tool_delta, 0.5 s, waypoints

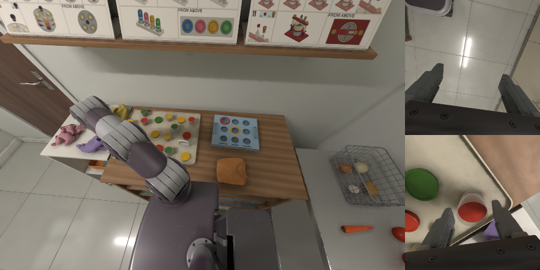R -497 784 415, -8 99 6, -57 0 -82, 64. L -410 643 -474, 0 100 0, -7 0 -100, 94. Base. Head -86 57. Camera 835, 0 84 54, 100 0 0

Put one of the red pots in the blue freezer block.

R500500507499499499478 L500500500 E501500
